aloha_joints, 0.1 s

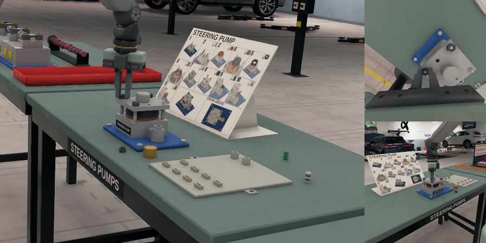R joints 0 24 12 107 -6 50 -34, 518 82 105, 0 0 -100, 75 -66 0, 16. Torso joints 516. Base. Camera -182 -1392 460, 50 83 -25, 86 -50 7
[-0.002, 0.414, 0.204, 1.866, -0.101, 0.870, -0.591, 0.14, 0.516, 0.000, 0.000, 0.000]

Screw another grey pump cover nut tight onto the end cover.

[-0.088, 0.408, 0.098, 1.867, -0.047, 0.869, -0.155, 0.00, 0.516, 0.000, 0.000, 0.000]
